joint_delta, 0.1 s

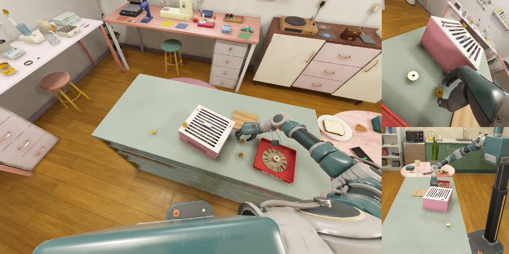R joints 18 60 -39 76 105 -56 -84, 451 -340 37, 1 1 -100, 35 94 1, 35, tips 15 22 124, 23 71 125, 6 72 126, -10 40 66, -21 39 60. Torso joints 832. Base. Head -5 58. Camera 121 -12 739, 53 -4 -85, -9 -100 0

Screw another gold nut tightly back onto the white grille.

R500494500492499501495501t500500501i500500500m500500500r500500500l500500500 E501499
